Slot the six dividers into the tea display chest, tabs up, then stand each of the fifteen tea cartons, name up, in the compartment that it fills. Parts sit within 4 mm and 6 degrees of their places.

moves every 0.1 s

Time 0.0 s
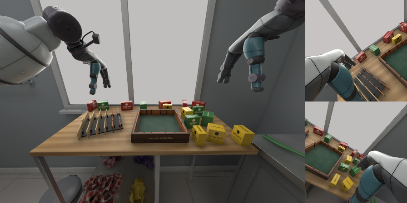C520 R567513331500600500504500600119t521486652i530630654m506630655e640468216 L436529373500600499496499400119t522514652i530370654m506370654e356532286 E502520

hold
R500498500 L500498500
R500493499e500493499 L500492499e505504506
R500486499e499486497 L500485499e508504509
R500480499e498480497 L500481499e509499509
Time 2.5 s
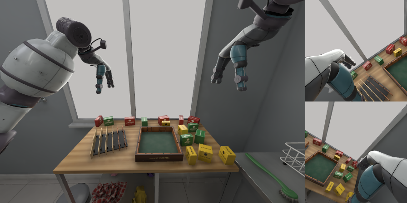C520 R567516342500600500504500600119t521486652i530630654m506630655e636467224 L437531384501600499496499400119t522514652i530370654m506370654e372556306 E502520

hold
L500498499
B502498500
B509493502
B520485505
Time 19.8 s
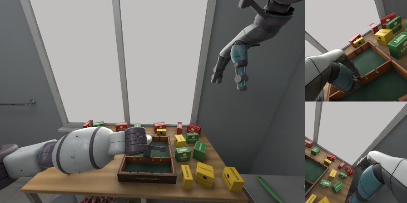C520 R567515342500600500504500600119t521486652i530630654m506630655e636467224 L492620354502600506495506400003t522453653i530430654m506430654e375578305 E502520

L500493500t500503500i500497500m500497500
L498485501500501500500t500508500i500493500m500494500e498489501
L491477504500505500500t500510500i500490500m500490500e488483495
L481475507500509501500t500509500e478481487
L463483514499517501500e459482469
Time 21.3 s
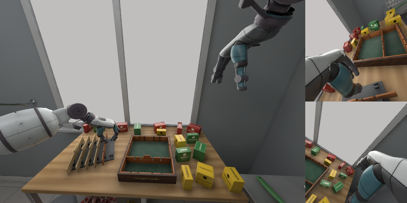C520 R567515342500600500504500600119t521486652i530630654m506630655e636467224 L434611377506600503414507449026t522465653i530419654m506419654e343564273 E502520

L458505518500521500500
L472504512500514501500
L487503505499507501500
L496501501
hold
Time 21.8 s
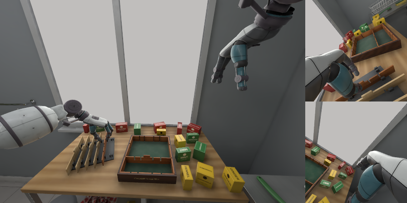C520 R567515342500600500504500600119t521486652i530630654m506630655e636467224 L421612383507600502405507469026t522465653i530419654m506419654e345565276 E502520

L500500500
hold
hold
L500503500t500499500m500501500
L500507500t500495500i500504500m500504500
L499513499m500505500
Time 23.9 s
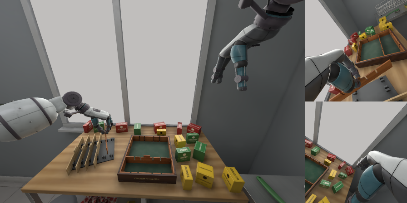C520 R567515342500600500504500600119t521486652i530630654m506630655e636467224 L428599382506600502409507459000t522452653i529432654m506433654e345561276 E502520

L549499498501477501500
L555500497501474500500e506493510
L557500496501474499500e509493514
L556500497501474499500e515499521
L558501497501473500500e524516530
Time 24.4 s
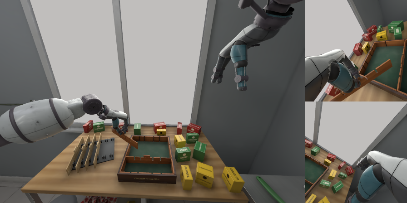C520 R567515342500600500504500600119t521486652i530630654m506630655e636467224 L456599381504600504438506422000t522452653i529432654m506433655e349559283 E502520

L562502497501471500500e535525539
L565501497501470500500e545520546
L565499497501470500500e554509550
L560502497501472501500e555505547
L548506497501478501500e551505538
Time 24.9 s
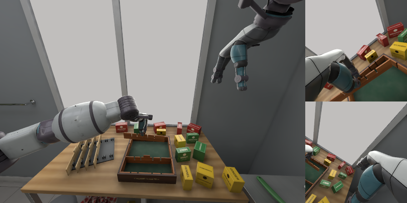C520 R567515342500600500504500600119t521486652i530630654m506630655e635467224 L487600379501600505484506401000t522452653i529432654m506433655e373566306 E502520

L533510498501485501500e537506525
L517513499501492501500
L506511499500497500500
L501507499500499500500
hold
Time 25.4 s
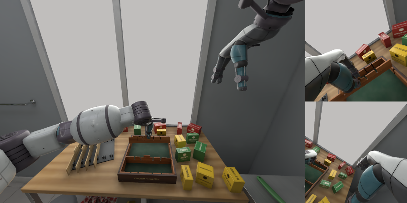C520 R567515342500600500504500600119t521486652i530630654m506630655e636467224 L494605379500600506495506400000t522452653i529432654m506433655e384569313 E502520

hold
L500500500
L499500500500501500500
L499500501500502498500
L498500501500503496500
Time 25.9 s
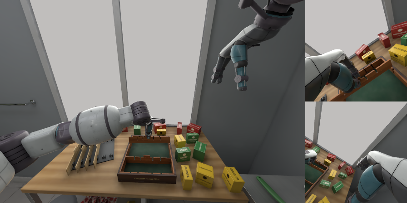C520 R567515342500600500504500600119t521486652i530630654m506630655e636467224 L494605379502600506493506400000t522452653i529432654m506433655e383570312 E502520

L498501500500504496500
L498501500500503497500
L499503500500502498500
L500504500
L501506500
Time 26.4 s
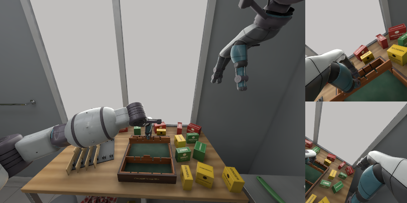C520 R567515342500600500504500600119t521486652i530630654m506630655e636467224 L493606379506600506490506401000t522452653i529432654m506433655e380572310 E502520

L500506500
L499506500
L499505500
L499505500
L499504500500500501500
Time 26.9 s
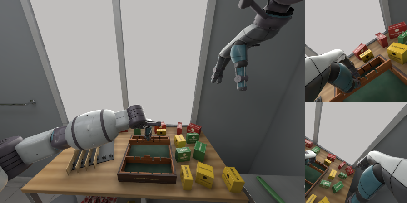C520 R567515342500600500504500600119t521486652i530630654m506630655e636467224 L493609379506600506490506401000t522452653i529432654m506433655e379573309 E502520

L500504500500500502500
L501503500501500502500
L502503500501500502500
L502503500500500502500
L502502500500500502500
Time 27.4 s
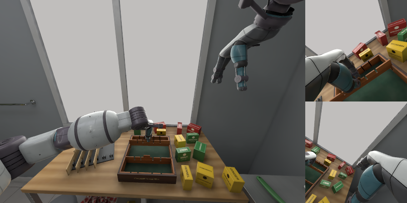C520 R567515342500600500504500600119t521486652i530630654m506630655e636467224 L494611379502600506489506401000t522452653i529432654m506433655e381574310 E502520

L501501500
hold
hold
L500503500e499498500
L500507500
L500513500
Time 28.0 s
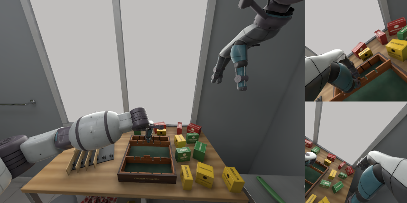C520 R567515342500600500504500600119t521486652i530630654m506630655e636467224 L494612379501600506489507401000t522452653i529432654m506433655e381573311 E502520

L500518500
L500516500
L499510500
hold
L500501500
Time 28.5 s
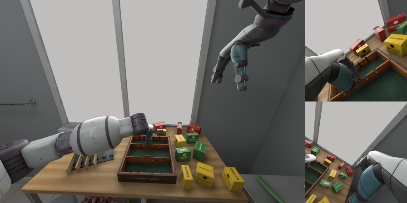C520 R567515342500600500504500600119t521486652i530630654m506630655e636467224 L494619379501600506489507401000t522452653i529432654m506433655e381577309 E502520

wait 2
L500501500t500491497i500507497m500504498
Lt500497499i500502499m500501499
Lt500501500i500499500m500499500
L500500500
Lt500501500i500499500m500499500
L500499501i500499500m500499500
L500494500t500503500i500497500m500497500
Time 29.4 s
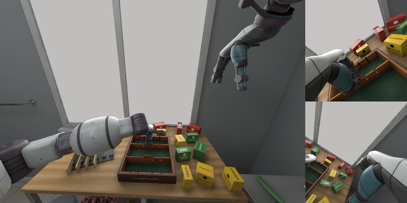C520 R567515342500600500504500600119t521486652i530630654m506630655e636467224 L494619379501600506489507401003t521454653i529430654m506431655e381577310 E502520

L499487500t500507500i500494500m500492500
L494480500500502500500t500509500i500491500m500490500e494486499
L487478500499505500500t500508500i500492500m500491500
L470485499499512500500
L455495498500518500500
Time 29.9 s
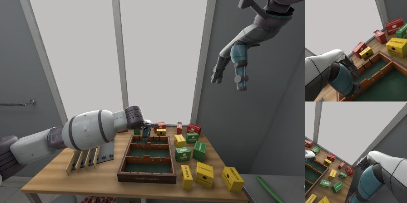C520 R567515342499600500504500600119t521486652i530630654m506630655e635467224 L487610379501600506481506402024t521464653i529420654m506420655e374571306 E502520

L441500498500523500500i500499500e445490454
L435500498499526500500
L433499498499526499500
L435500498499526499500
L437501498499526499500
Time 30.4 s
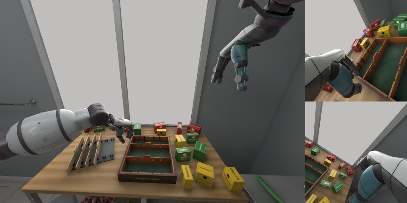C520 R567515342499600500504500600119t521486652i530630654m506630655e636467224 L455610378503600505440506420025t521465653i529419654m506419655e350567282 E502520

L437501499499526499500
L436503499499525499500e482495472
L436505498499525500500
L441506498499524500500
L449506499499521500500
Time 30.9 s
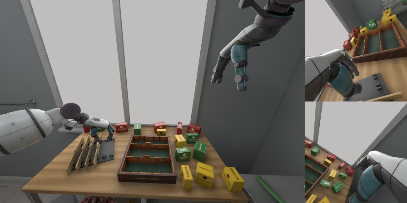C520 R567515342500600500504500600119t521486652i530630654m506630655e636467224 L423611377506600503411507455025t521465653i529419654m506419655e341565268 E502520

L464505500499515500500
L480504500499509500500
L492503499
hold
hold
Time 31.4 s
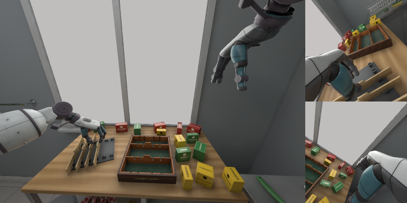C520 R567515342500600500504500600119t521486652i530630654m506630655e636467224 L412613376507600502405507469025t521465653i529419654m506419655e341567268 E502520

L500500500
Lt500499500m500501500
L500502500t500496500i500504500m500504500
L500505500t500495500m500505500
L500510500t500495500i500505500m500505500
L500515500t500496500i500505500m500505500e500501500
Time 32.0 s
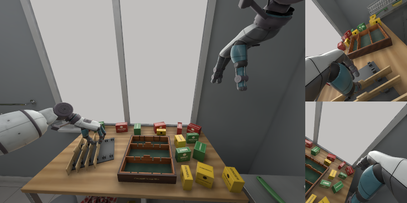C520 R567515342500600500504500600119t521486652i530630654m506630655e636467224 L412615376507600502405507469016t521460653i529423654m506424655e341567268 E502520

L500515500t500496500i500505500m500505500
L499510500t500496500i500505500m500505500
Lt500496500i500505500m500505500
L500501500t500496500i500505500m500505500
Lt500496500i500505500m500505500
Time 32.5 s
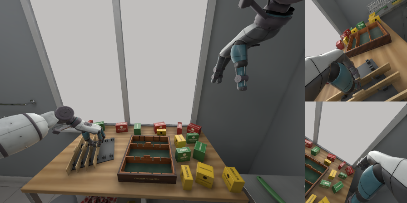C520 R567515342500600500504500600119t521486652i530630654m506630655e636467224 L412619376507600502405507469003t522455653i529431655m506432655e341568267 E502520

Lt500499500i500502500m500501500
L500496500t500494498i500503498m500502498
L500490500t501489496i500506497m500503497
L500476500t501486495i500508497m500505497
L500461500
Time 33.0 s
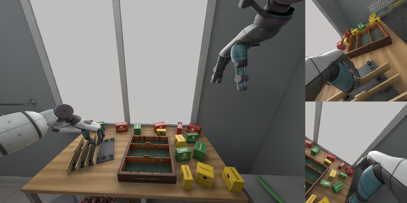C520 R567515342500600500504500600119t521486652i530630654m506630655e636467224 L412616376507600502405507469000t522453653i530433654m506433654e341567268 E502520

L503457499500498500500
L506463499500496500500e499487501
L514477498500489500500e497488497
L524490498501481500500
L532499497501475500500
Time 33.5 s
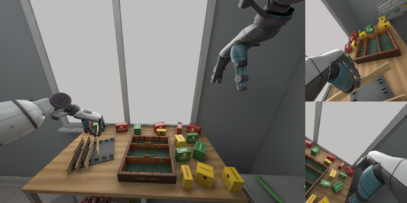C520 R567515342500600500504500600119t521486652i530630654m506630655e636467224 L418599376506600503411506454000t522452653i530433654m506433654e340561267 E502520

L536500496501472500500
L538500496501470500500
L538501496501470500500
L539500496501470500500e509506516
L541501496501469500500e515511525
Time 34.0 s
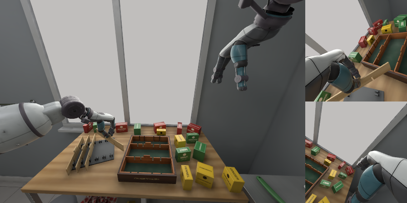C520 R567515342500600500504500600119t521486652i530630654m506630655e636467224 L437599374502600505447505415000t522452653i530433654m506433654e341561269 E502520

L542501496501467500500
L543500497502467500500
L543500497502467501500
L543500496501467501500e544506553
L543500496501467501500e551498555
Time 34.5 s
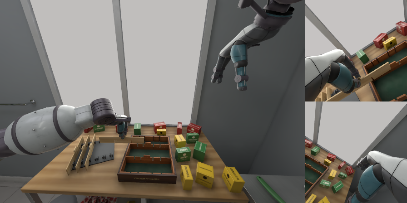C520 R567515342500600500504500600119t521486652i530630654m506630655e636467224 L459599372500600506504506400000t522452653i530433654m506433654e357566291 E502520

L543500496501467501500e558498555
L543500496500467501500e565495554
L544502496499467501500e568482551
L542500497500469502500e564461544
L536499497500473502500e556443533
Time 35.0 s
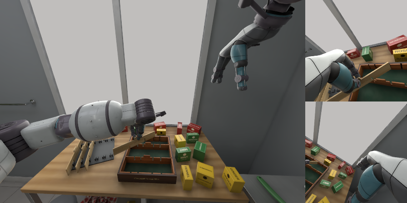C520 R567515342500600500504500600119t521486652i530630654m506630655e636467224 L478599370497600505555506417000t522452653i530433654m506433654e388558316 E502520

L531499497500476502500e551437524
L531499497500475501500e555439519
L535500496499471500500e566447517
L539498497499469500500e571452513
L541499497499468500500i500509496e571462509
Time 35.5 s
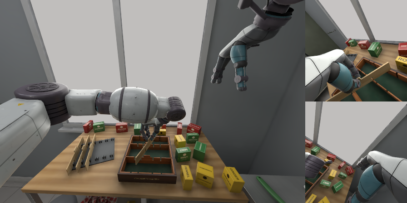C520 R567515342500600500504500600119t521486652i530630654m506630655e636467224 L498600368493600502591507458000t522452653i530433654m506433654e419528327 E502520

L538501498500471500500e563476506
L531504498500477500500e550489504
Re501501500 L520510498499484500500e534498502
L509513499499492500500e520500501
L503511500500497500500e509499500
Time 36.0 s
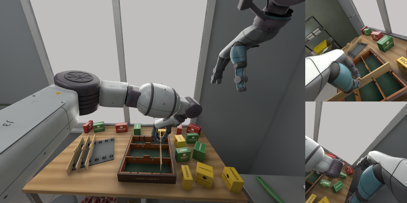C520 R567516343500600500504500600119t521486652i530630654m506630655e636467224 L511604367492600499600508495000t522452653i530433654m506433654e442522328 E502520

Le502497499
hold
hold
hold
hold
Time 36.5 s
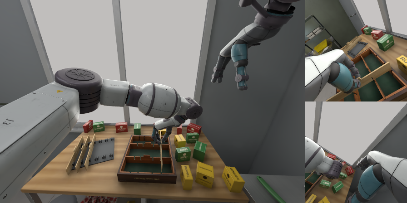C520 R567515342500600500504500600119t521486652i530630654m506630655e636467224 L512604367492600499600508495000t522452653i530433654m506433654e443521328 E502520

L499501501498500499500e500499500
L499502501497500499500e501496499
L498501502496500499500e503492498
L499502501496500499500e504492498
L499502501e505491498
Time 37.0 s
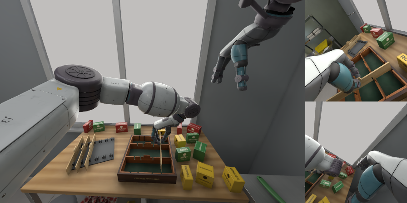C520 R567515342500600500504500600119t521486652i530630654m506630655e636467224 L511605367494600494600506495000t522452653i530433654m506433654e444519327 E502520

L500504500e505492498
L500505500e505493498
L500504500e505493498
L499505501
L500506501
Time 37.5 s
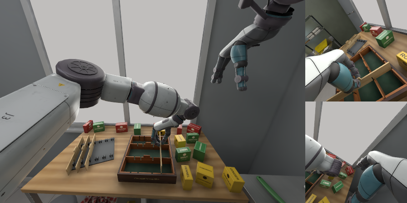C520 R567515342500600500504500600119t521486652i530630654m506630655e636467224 L511608367494600494600506495000t522452653i530433654m506433654e446516327 E502520

L500505502
L500505501501500500500
L500505500502500500500
L500504499502500500500
L500503499502500500500
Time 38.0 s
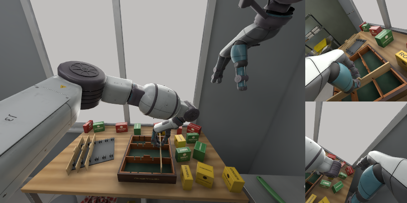C520 R567515342500600500504500600119t521486652i530630654m506630655e636467224 L511610368494600496600506495000t522452653i530433654m506433654e446517327 E502520

L500503499502500500500
L500502498502500500500
L500502498
hold
hold
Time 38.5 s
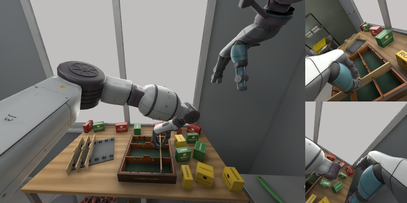C520 R567515342500600500504500600119t521486652i530630654m506630655e636467224 L511611367494600498600506495000t522452653i530433654m506433654e446517327 E502520

hold
L500503500
L500507500
L500513500
L500517501
L500515500
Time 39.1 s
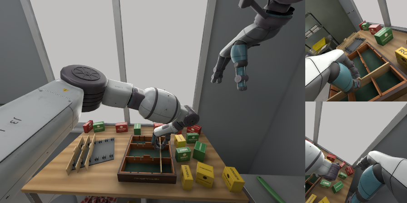C520 R567515342500600500504500600119t521486652i530630654m506630655e636467224 L511615367494600498600506495000t522452653i530433654m506433654e446520328 E502520

L500510500e502504501
L500504500e502500500
Le502499500
hold
hold
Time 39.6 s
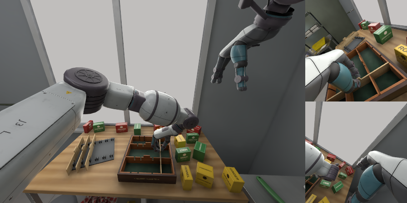C520 R567515343500600501504500600119t521486652i530630654m506630655e636467224 L511619367494600498600506495000t522452653i530433654m506433654e447521328 E502520

Lt502487496i499508497
hold
Lt501494498i499504499m500502499
L500501500t500500499i501500500m500501500
Lt500501500i501500500m500499500
Li501499500
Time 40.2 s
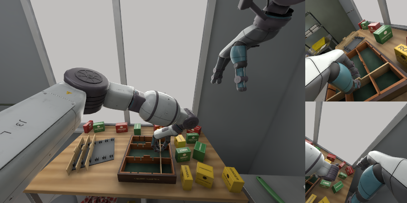C520 R567516343500600500504500600119t521486652i530630654m506630655e636467224 L511620367494600498600506495001t522454653i530432654m506432654e447521328 E502520

L500500500t500501500m500499500
Li500499500m500498500
L500496500t500505500i500495500m500495500
L500490500t500509500i499491500m500490500
L497482500500502500500t500509500i499489500m500490500
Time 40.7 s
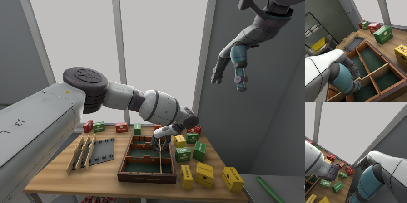C520 R567516343500600500504500600119t521486652i530630654m506630655e636467224 L511618367494600498600506495013t521459653i531427654m506426654e446520328 E502520

L493476500500505500500m500493500
L484479501500511500500
L473489502500519500500e466481492
L464497502500525500500e457482490
L459499502500529499500e447484487
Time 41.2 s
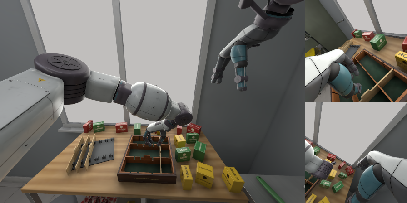C520 R567515342499600500504500600119t521486652i530630654m506630655e636467224 L500610368494600500595506469025t521465653i530419654m506419654e432511324 E502520

L457499502500531499500e440485483
L457500501500532500500e438488480
L457500501500531500500e435492476
L457500502500531499500e432495471
L456502502500531499500e430501467
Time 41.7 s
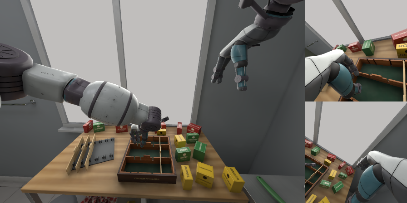C520 R567515342499600500504500600119t521486652i530630654m506630655e636467224 L478610369495600502562505422026t521465653i530419654m506419654e400506313 E502520

L456500502500531499500e429505462
L456501502500531499500e429510457
L456501502501532499500e431514452
L455501502500532499500e434517448
L456500503500531499500
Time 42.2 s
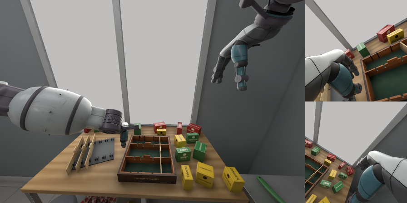C520 R567515342499600500504500600119t521486652i530630654m506630655e636467224 L456610370498600504509505400026t521465653i530419654m506419654e365510290 E502520

L457501503500530498500e447530450
L460502503500528498500e456530455
L462502503499526499500
L466501503499523499500
L470501503500521499500e481521476
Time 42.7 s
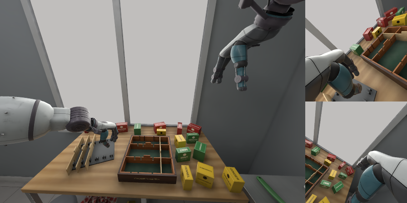C520 R567515342500600500504500600119t521486652i530630654m506630655e636467224 L436610371501600504459505409026t521465653i530419654m506419654e345521269 E502520

L472502503500520499500e483529481
L471503503499520499500e485532484
L470502503499520499500e488531487
L470502503499520499500e491529491
L469503503500522499500e493527495
